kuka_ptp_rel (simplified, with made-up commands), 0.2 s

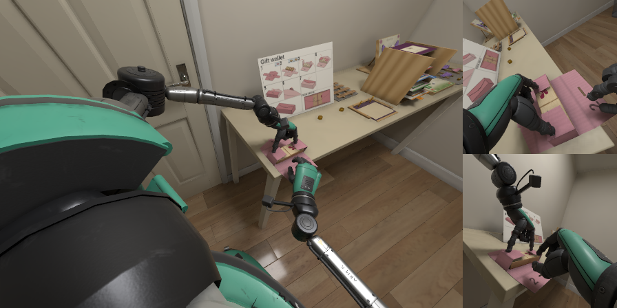R joints 36 17 -79 97 -59 -46 112, 466 156 60, 60 55 -59, 67 7 74, 6, tips 15 32 124, 16 62 125, 6 44 75, -9 40 66, -22 39 60. L joints 86 62 -102 94 84 -32 17, 549 234 43, -7 -17 -98, -94 35 1, 65, tips 15 7 124, 15 -100 125, 6 -44 74, -10 -40 66, -22 -39 60. Torso joints 264. Base. Head 45 45. Camera 102 57 515, 43 50 -75, 70 -71 -7

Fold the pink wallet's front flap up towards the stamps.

R: PTP_REL {A1 1.05, A2 3.64, A3 -1.73, A4 1.73, A5 -2.33, A6 2.54, A7 -2.34}
R: GRIP(6.3)
L: PTP_REL {A1 0.00, A2 -0.06, A3 0.00, A4 -0.05, A5 0.01, A6 -0.02, A7 0.00}
